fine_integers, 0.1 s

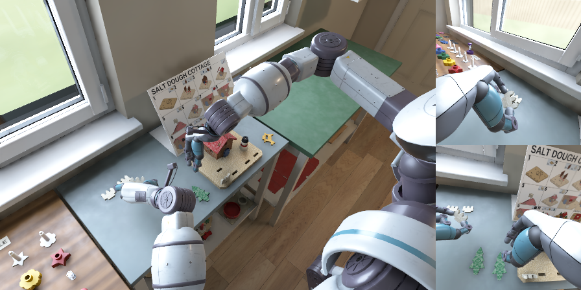R 671 127 127, -22 34 -91, 89 -32 -33, 21, tips 21 37 153, 29 79 155, 6 78 155. L 771 303 71, 61 -35 -71, -54 -84 -6, 26, tips 25 -26 134, 25 -88 135, 9 -56 79. Base. Camera 226 533 926, 42 -50 -75, -72 -69 6
67051,12652,12707,-22613,-15210,-118,2077,2142,3733,15298,2939,7850,15498,557,7848,15458,77114,30329,7089,26397,-8104,11116,2552,2461,-2636,13378,2509,-8835,13543,864,-5621,7905,0,0,0

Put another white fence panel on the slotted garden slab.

69056,14777,14057,-22847,-13142,-3,2074,2184,3739,15308,2935,7844,15499,561,7817,15433,74626,27583,7898,24814,-9449,12515,1032,2493,-3090,13173,2594,-8200,13356,864,-5624,7895,8,-11,3
